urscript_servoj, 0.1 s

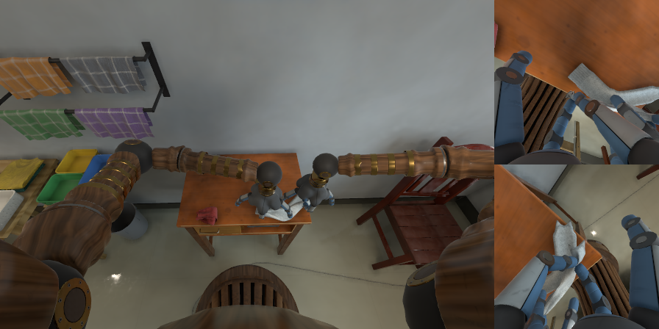R joints 60 83 -126 126 62 -67 -104, 464 -265 62, 0 0 -100, -100 3 0, 1, tips 0 -12 174, 116 0 177, 0 8 173, -116 0 177. L joints 21 63 -107 115 -121 87 86, 427 -76 70, 0 0 -100, 97 -24 0, 1, tips 0 6 182, 115 0 177, 0 -14 182, -115 0 177. Torso joints 406. Base. Head 0 54. Camera 102 -11 861, 58 0 -81, 0 -100 -1
servoj([1.0420, 1.4547, -2.1923, 2.2017, 1.0792, -1.1690, -1.8148]) # right
rq_move(254) # right
set_thumb([0.000, -0.012, 0.174]) # right
set_index([0.116, 0.000, 0.177]) # right
set_middle([0.000, 0.008, 0.173]) # right
set_ring([-0.116, 0.000, 0.177]) # right
servoj([0.3579, 1.1080, -1.8704, 2.0157, -2.1136, 1.5195, 1.5041]) # left
rq_move(254) # left
set_thumb([0.000, 0.006, 0.182]) # left
set_index([0.115, 0.000, 0.177]) # left
set_middle([0.000, -0.014, 0.182]) # left
set_ring([-0.115, 0.000, 0.177]) # left
set_torso([0.406])
set_base([0.000, 0.000, 0.0000])
set_head([-0.0017, 0.9512])

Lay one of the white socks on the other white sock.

servoj([1.0333, 1.4399, -2.1996, 2.1787, 1.0627, -1.1597, -1.8174]) # right
rq_move(255) # right
set_thumb([0.000, -0.011, 0.174]) # right
set_middle([0.000, 0.005, 0.171]) # right
set_ring([-0.115, 0.000, 0.177]) # right
servoj([0.3614, 1.1043, -1.8785, 1.9905, -2.1206, 1.5004, 1.4836]) # left
set_thumb([0.000, -0.010, 0.174]) # left
set_middle([0.000, 0.008, 0.168]) # left
set_ring([-0.116, 0.000, 0.176]) # left
set_base([0.000, 0.000, 0.0004])
